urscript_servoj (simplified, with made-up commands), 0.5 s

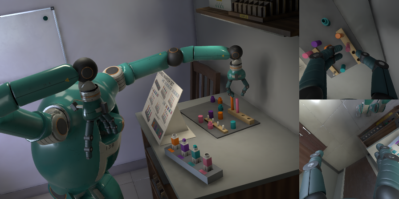R joints 30 125 19 119 135 -96 -47, 307 -314 346, 0 0 -100, 0 100 0, 126, tips 0 -75 146, 12 74 147, -12 74 147. L joints 100 71 -90 39 -80 86 -3, 579 575 143, -2 14 -99, 99 14 0, 32, tips 0 25 146, 12 -24 147, -12 -24 146. Torso joints 441. Base. Camera 861 -1082 832, -40 84 -37, 92 37 -14
right: servoj([0.5240, 2.1867, 0.3265, 2.0811, 2.3546, -1.6756, -0.8208])
right: rq_move(0)
right: set_thumb([0.000, -0.075, 0.146])
right: set_index([0.012, 0.074, 0.147])
right: set_middle([-0.012, 0.074, 0.147])
left: servoj([1.7411, 1.2332, -1.5651, 0.6736, -1.4027, 1.4932, -0.0456])
left: rq_move(190)
left: set_thumb([0.000, 0.025, 0.146])
left: set_index([0.012, -0.024, 0.147])
left: set_middle([-0.012, -0.024, 0.146])
set_torso([0.441])
set_base([0.000, 0.000, 0.0000])

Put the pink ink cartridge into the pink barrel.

right: servoj([0.5248, 2.1860, 0.3262, 2.0814, 2.3543, -1.6762, -0.8205])
left: servoj([1.6985, 1.2262, -1.5611, 0.6831, -1.3962, 1.4519, -0.0358])
left: rq_move(222)
left: set_thumb([0.000, 0.017, 0.144])
left: set_index([0.012, -0.017, 0.146])
left: set_middle([-0.012, -0.018, 0.146])
set_base([0.000, 0.000, 0.0001])
